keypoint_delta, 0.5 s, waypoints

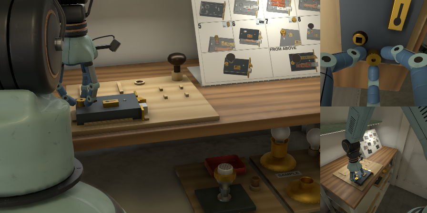R -193 366 959, 1 100 -1, -18 -1 -98, 25, tips 0 -21 146, 18 10 147, -18 10 147. Base. Camera 424, -1 38 93, 100 3 0

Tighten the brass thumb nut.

R500500500499500490502500510t500505500i495497500m504498500 B500500500
